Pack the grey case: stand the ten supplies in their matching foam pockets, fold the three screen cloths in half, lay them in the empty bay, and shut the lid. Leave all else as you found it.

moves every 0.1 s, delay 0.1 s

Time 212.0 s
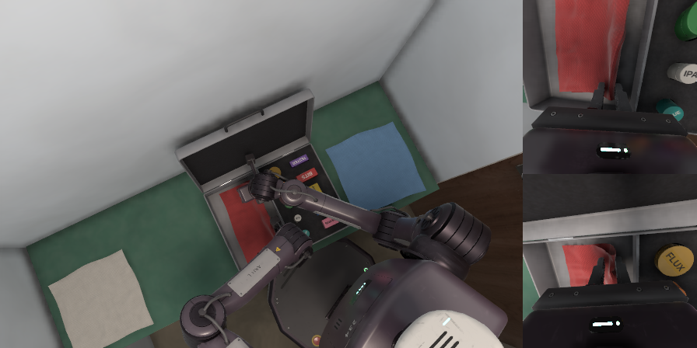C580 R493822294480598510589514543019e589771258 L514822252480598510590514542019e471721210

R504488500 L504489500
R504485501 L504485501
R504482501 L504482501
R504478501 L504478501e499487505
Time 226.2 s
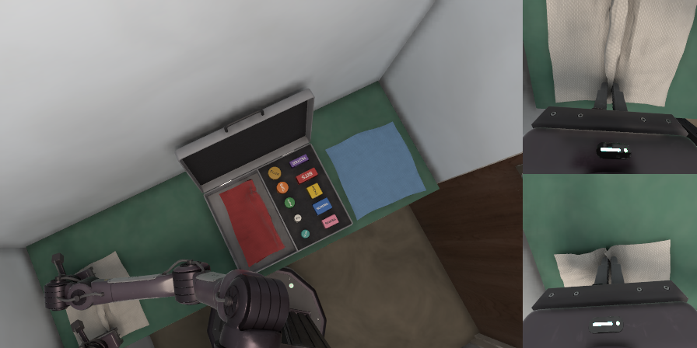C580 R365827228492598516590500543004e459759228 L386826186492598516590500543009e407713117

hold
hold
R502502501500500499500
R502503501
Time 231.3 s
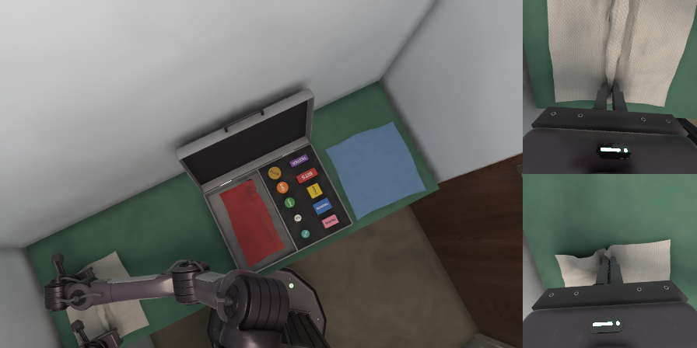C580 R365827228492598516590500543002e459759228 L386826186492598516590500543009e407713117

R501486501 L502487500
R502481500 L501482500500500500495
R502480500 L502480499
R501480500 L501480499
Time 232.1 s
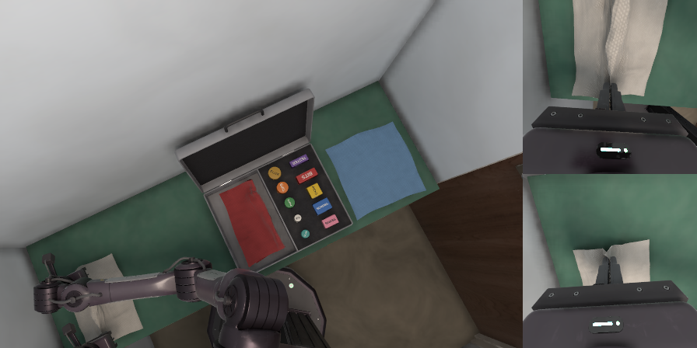C580 R366813229493598516590500543002e460759229 L386813186493599515590500543002e405706113

R501480500 L501481500e499488498
R501481500 L501481499e499489499
R502481500 L502481500e500490497
R502481500 L502481500e500491497
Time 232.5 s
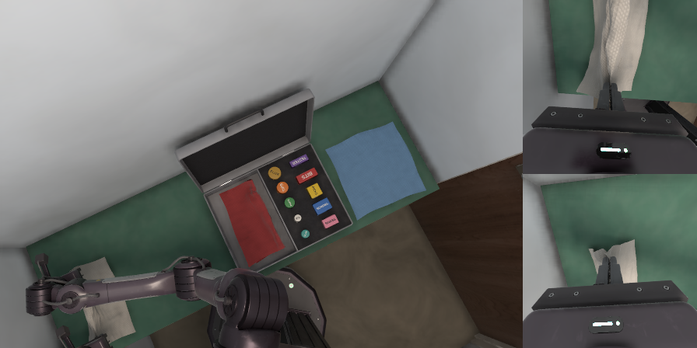C580 R365805229493598516590500543002e460759230 L386804186493598516590500543002e405700111

R503481501 L503482500e500490498
R504482501 L503481500
R504481501 L503480501
R505482502 L505482502
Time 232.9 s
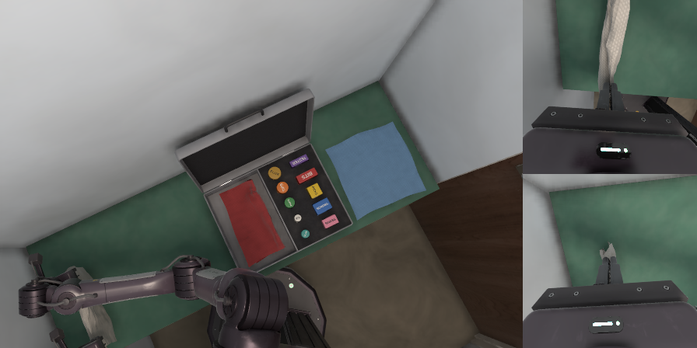C580 R366797229493598516590500543002e460758230 L386796186493598516590500543002e404695109

R505481502 L506482502
R506482502 L507483502
R507484502 L507484502
R506486502 L506486502
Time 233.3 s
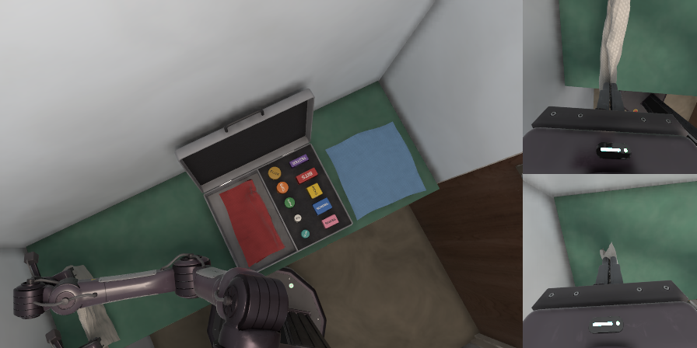C580 R368789230493598516590500543002e460758231 L388788187493598516590500543002e405692108

R505489502 L505489502
R504492502 L503491501
R502496501
hold
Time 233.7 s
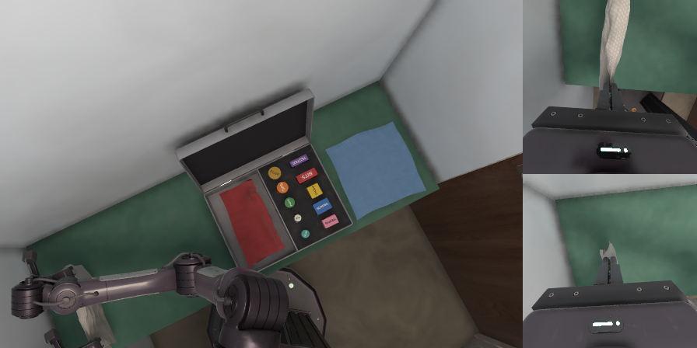C580 R370784231493598516590500543002e460758232 L390783188493599516590500543002e405690108

R501499499
hold
hold
L502499500
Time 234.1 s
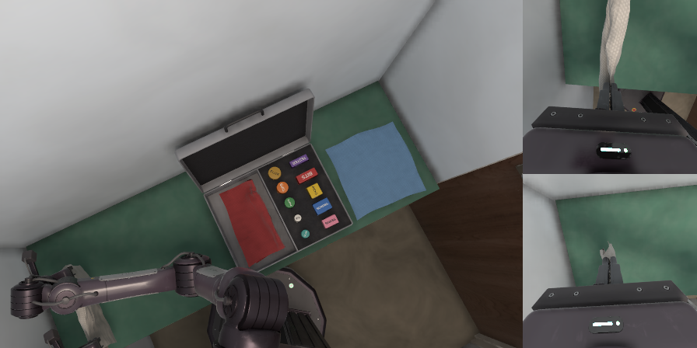C580 R370784231493598516590500543002e460758232 L390783188493599515590500543002e405690108

hold
hold
hold
hold
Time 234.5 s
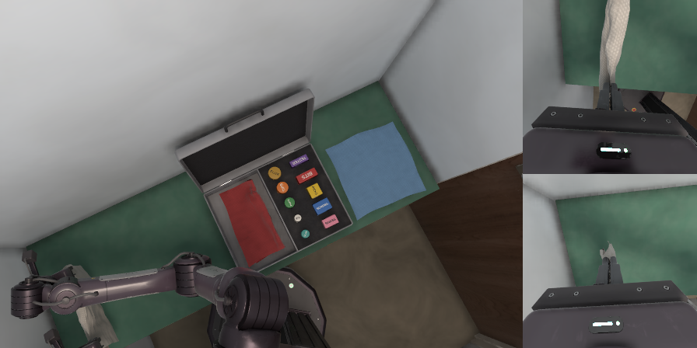C580 R370784231493598516590500543002e460758232 L390783188493599515590500543002e405690108

hold
hold
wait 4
B497498500
B491493500
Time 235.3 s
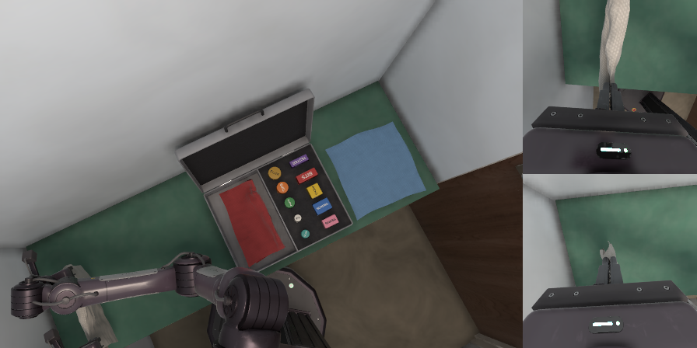C580 R370784231493598516590500543002e460758232 L390783188493599515590500543002e405690108

B483486500
B475480500
B469476499
B463472499
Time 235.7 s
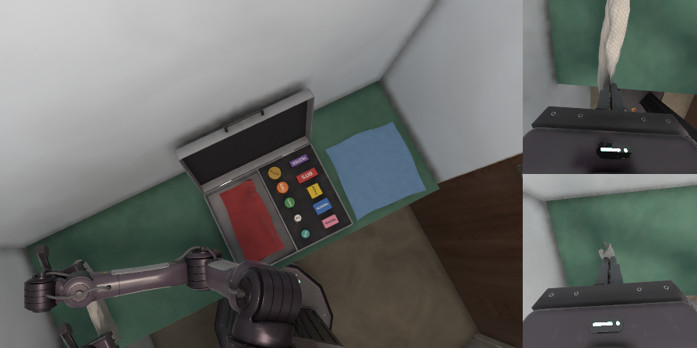C580 R379784236493598516590499543002e468758236 L400783193493599516590500543002e412689112

B458468499
B454464500
B452462500
B449460499
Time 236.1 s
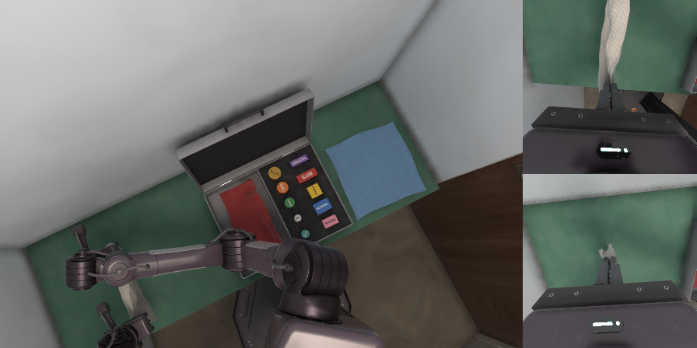C580 R401784247493598516590500543002e488758247 L421783204493599516590500543002e433689123

B447458499
B446458499
B447459499
B449460499
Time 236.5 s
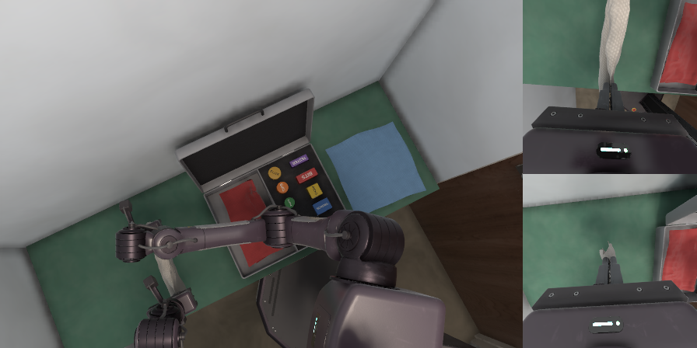C580 R428784262493598516590500543002e514758261 L448783219493599515590500543002e459690137

B452462500
B455465500
B459468499
B464472499
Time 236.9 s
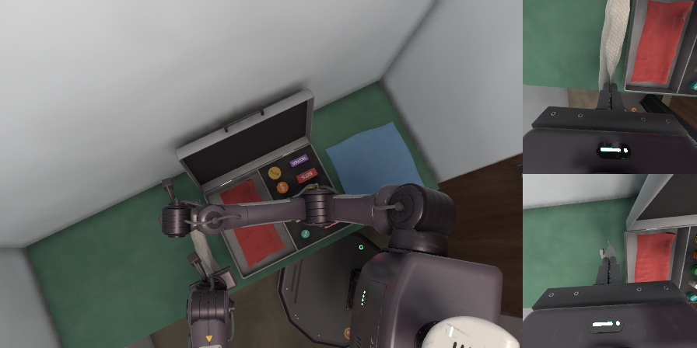C580 R452784275493598516590500543002e539758274 L472783232493599515590500543002e483690150

B470477500
B477482500
B484487500
B491492500
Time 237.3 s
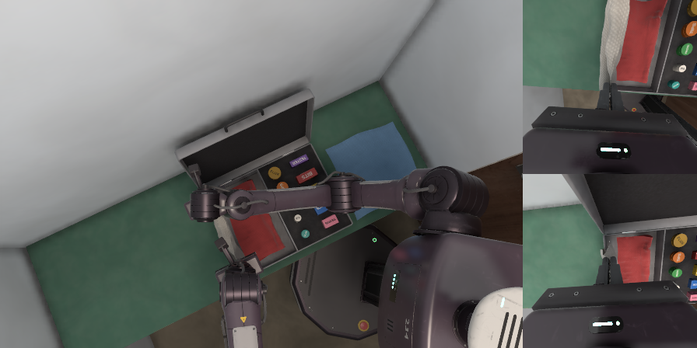C580 R466783282493598516591500542002e554758282 L486783239493599515591500542002e499690158

hold
hold
hold
hold
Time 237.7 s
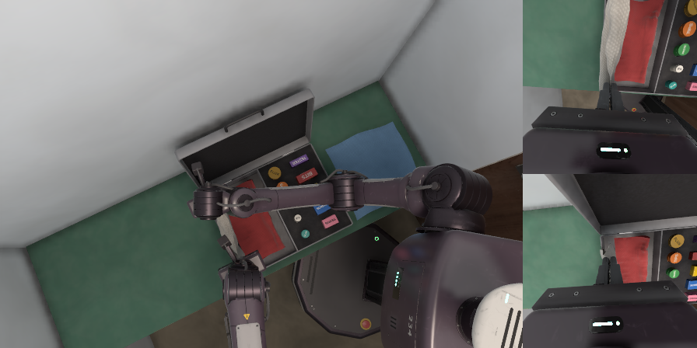C580 R467784283493598516591500543002e557758283 L487783240493599515590500543002e501690160

hold
hold
hold
hold
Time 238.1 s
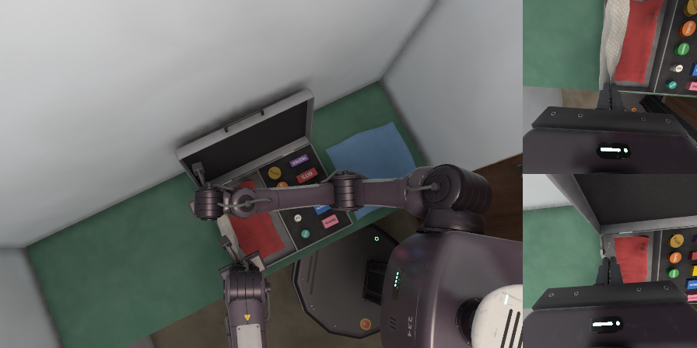C580 R468783283493598516591500542002e557758283 L487783240493599516591500543002e501690160

hold
hold
hold
hold
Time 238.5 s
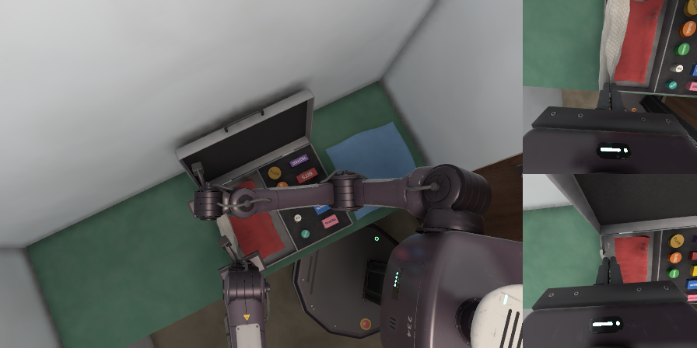C580 R467784283493598516591500542002e557758283 L487783240493599516591500543002e501690160

hold
hold
hold
hold
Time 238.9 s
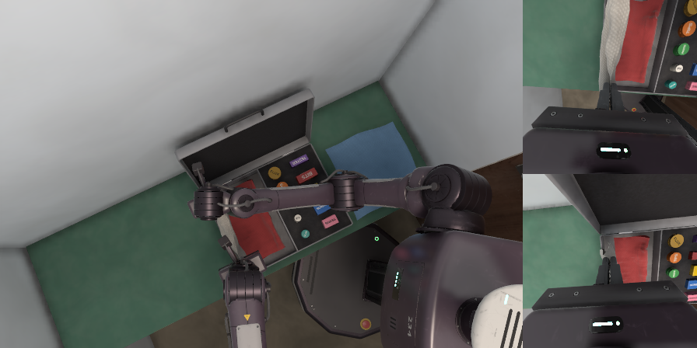C580 R467784283493598516591500542002e557758283 L487783240493599516591500543002e501690160

hold
hold
hold
R502502500 L502502500
R503506500 L503506500
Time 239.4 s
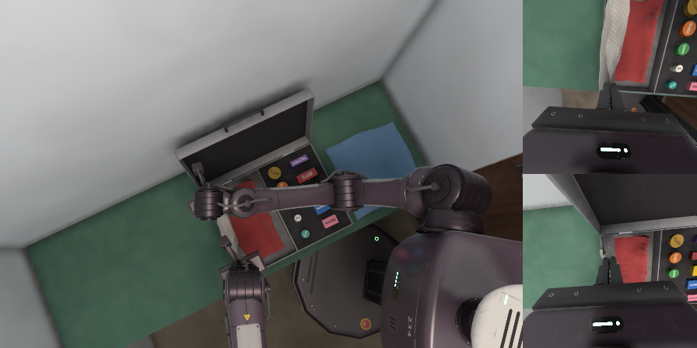C580 R467784283493598516591500542002e557758283 L487783240493599516591500543002e501690160

R503509500 L504510499
R504511500 L504511500
R504512500500499500500 L505512501500499500500
R505512500 L505513501
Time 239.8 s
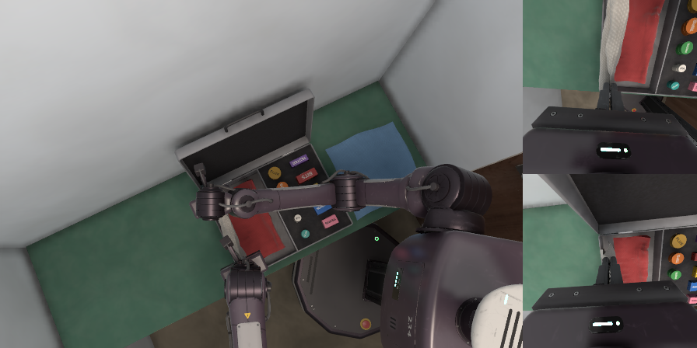C580 R468788283493598516591500542002e559759283 L488787240493599515590500543002e501692160

R505512501 L505512501
R506512502 L506512501
R507511502 L507512502
R508510503 L508511503
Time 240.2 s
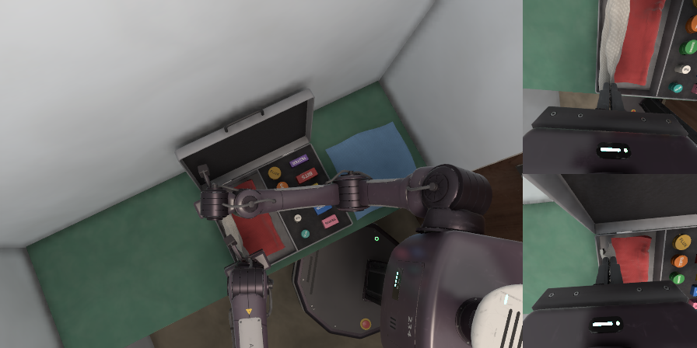C580 R470793283493598516590500543002e562761283 L490793240493599515590500543002e501696162

R508509504500500501500 L509510503500500501500
R509509504499500502500 L509509504499500502500
R510509504499500502500 L510508504499500502500
R511508504499500502500 L510508504499500502500
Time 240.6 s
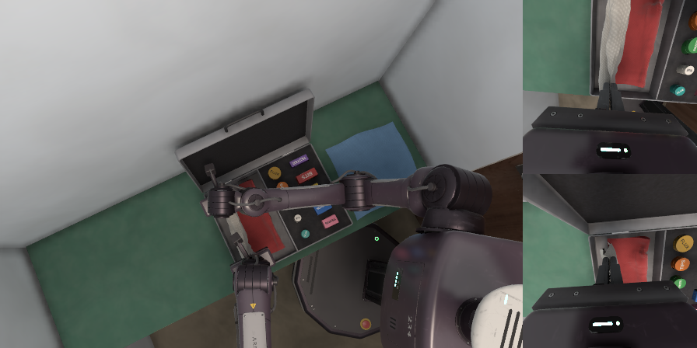C580 R473798285491598515590501543002e567763284 L494798242491599515590501543002e501699165

R510508504499500502500 L511508504499500502500e500502509
R510508504500500502500 L510507503499500503500
R510508505500500502500 L510507504
R510507504499500502500 L510508504499500502500
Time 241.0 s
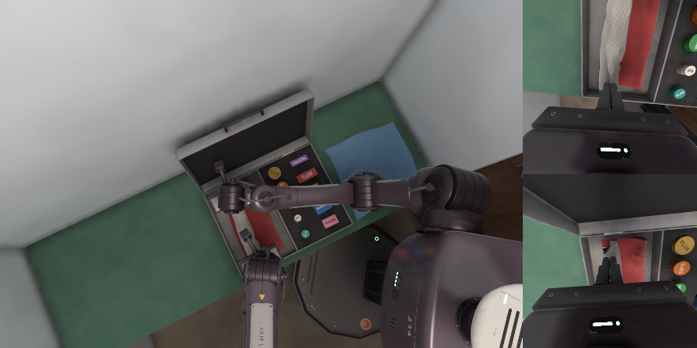C580 R478802287488598514590504543002e573766284 L498802244488598513590505543002e501700169

R509507503499500502500 L509508503499500502500
R508506503 L508506502
R507505502500500501500 L506504502500500501500
R504503501 L505503501
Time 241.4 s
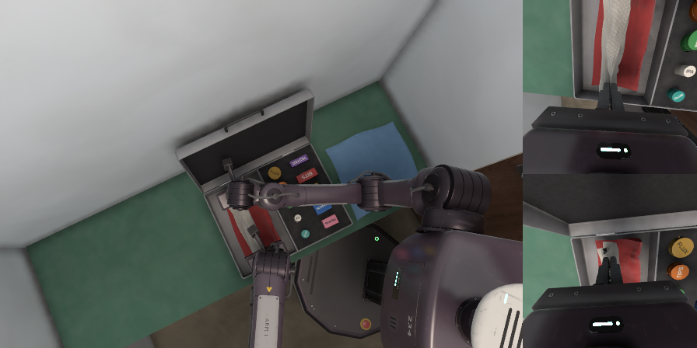C580 R481806289486598513590507543002e578768284 L501805246486598512590507543002e502703172

L503502500500500501500
hold
hold
hold
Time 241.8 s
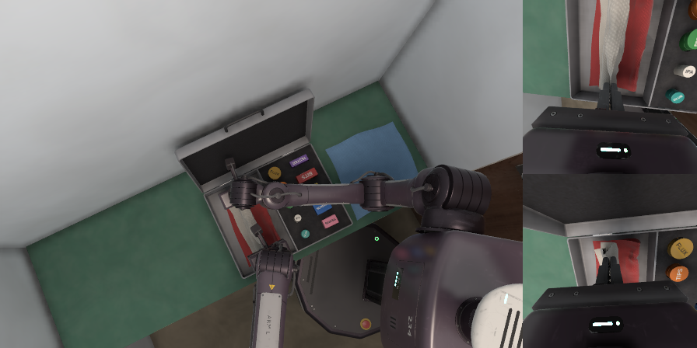C580 R482807289485598513590508543002e580768284 L503806246485598512590509543002e502704173

R499497498 L499497498
R497495498 L496494497500500499500
R495492497500500499500 L494492497
R493490496 L493491496500500499500
R492489496501500499500 L493490496501500498500
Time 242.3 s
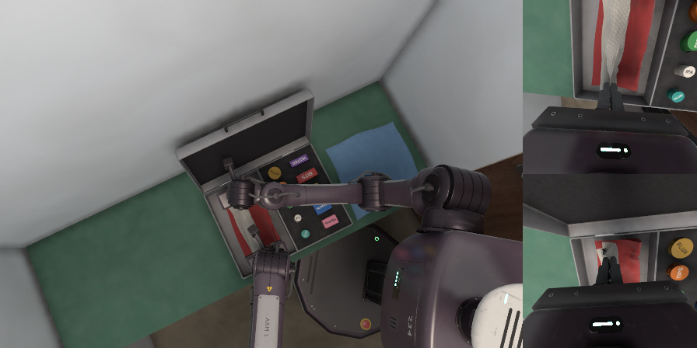C580 R481805289486598513590507543002e578768284 L501804246486598512590508543002e502702172

R493490496501500498500 L493489496
R493489496501500498500 L493489496501500499500
R493489496501500498500 L493489496501500498500
R493490496501500498500 L493490495501500498500
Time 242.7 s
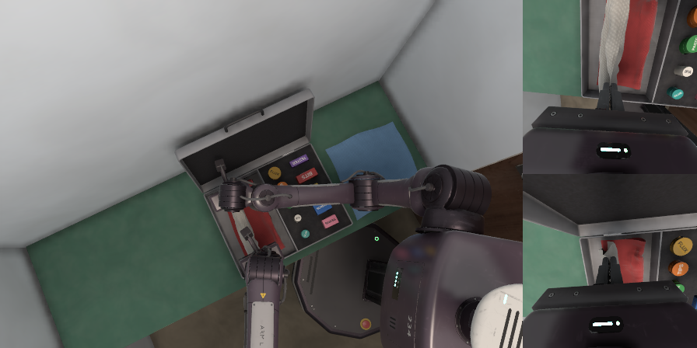C580 R477800287489598514590504543002e572766284 L497800244488598514590505543002e501700168

R493489496501500498500 L493490495501500498500
R493490495501500498500 L493490495501500498500
R492491495501500498500 L492492495501500498500e500494494
R491494495e485491497 L491494495e500494496
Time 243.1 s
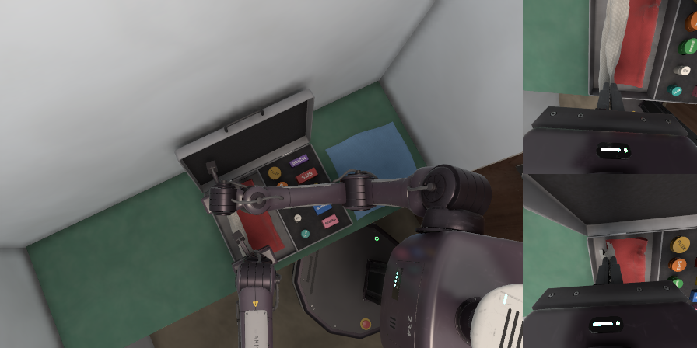C580 R473796286492599515590501543002e566763284 L494796243492598515590501543002e501698164

R490496494 L490496494
R491498494 L490497494
R491496495 L491497495
R494498496 L494499496
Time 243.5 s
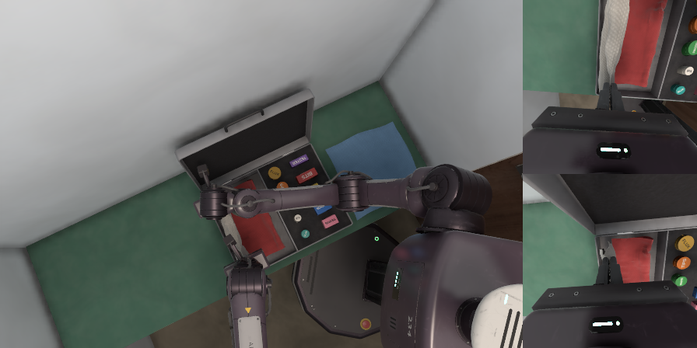C580 R469795283493599516590499543002e561760283 L489794241493598516590500543002e501696162

R496498497 L496499497
hold
L501499499
hold
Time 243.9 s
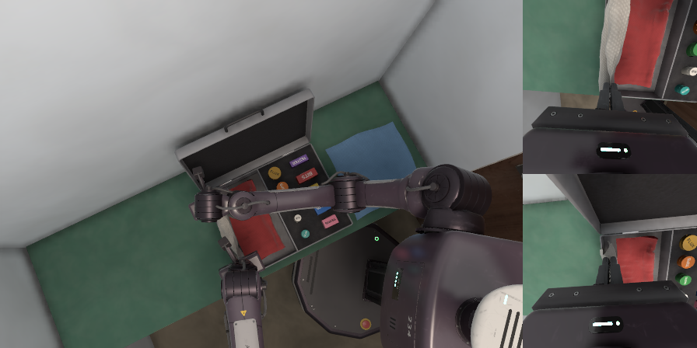C580 R466794282493599516590500543002e559759282 L486794239493599516590500543002e501696161

hold
hold
hold
hold
R501502500 L501502500
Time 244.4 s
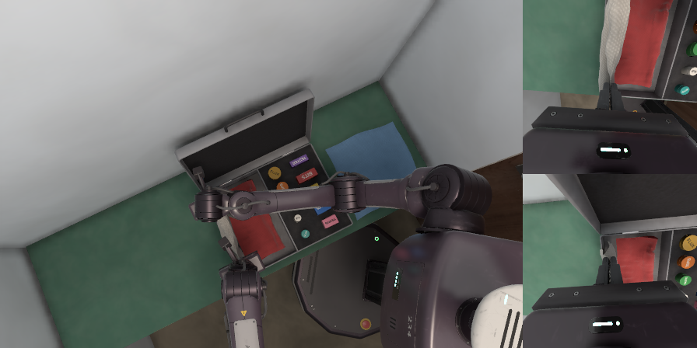C580 R466794282493599516590500543002e559759282 L486794239493599516590500543002e501696161

R501506500 L501506500
R503509501 L503509501
R505509502500500501500 L505510502
R508507504 L508508503500500501500
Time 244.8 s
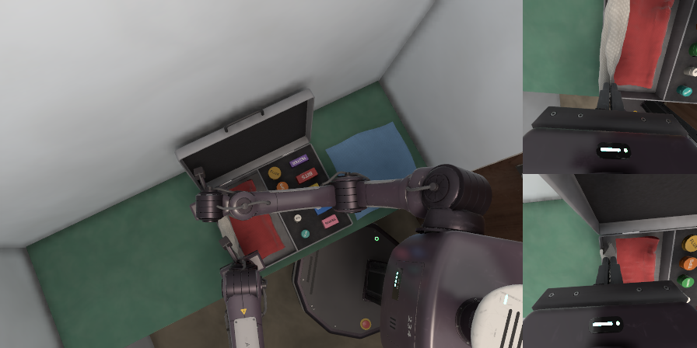C580 R467797282493599516590500543002e559760282 L487797240493599515590500543002e501697162

R510505505500500501500 L510505504499500502500
R511505505499500502500 L512505504499500502500
R511505504 L511506504
R511506504499500501500 L510506504499500501500
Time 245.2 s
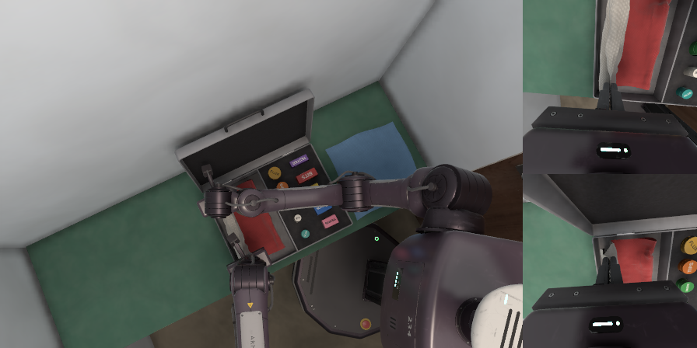C580 R471800285490598515590502543002e565762283 L491800242491598515590502543002e501699164

R510507504500500501500 L510506504499500502500
R509507504500500501500 L510507504
R510507504500500501500 L510507504500500501500e501503510
R509507504499500502500 L510507504499500502500
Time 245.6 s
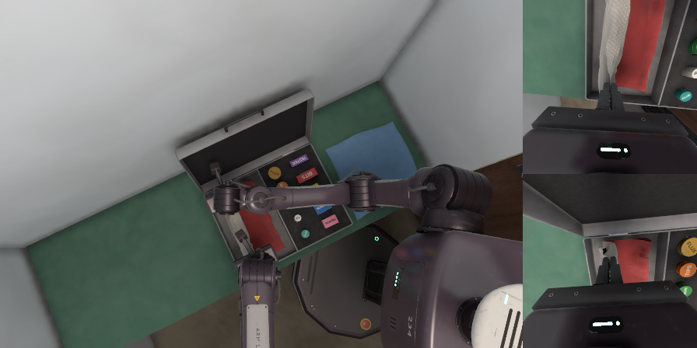C580 R475804286489598514590504543002e570765283 L495803244489598514590504543002e501702167

R510508504499500502500 L509507503
R510508503499500502500 L510508503499500502500
R509507504 L509508503
R509508504500500501500 L509508503500500502500
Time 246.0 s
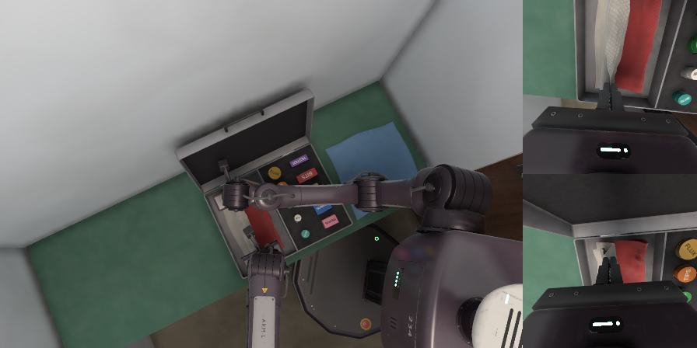C580 R479807288486598513590507543002e576766283 L499807246486598512590507543002e502703172

R509507503500500502500 L509508503
R509507503 L509507503499500501500
R509508504499500501500 L509507503499500501500
R509507504 L509507503
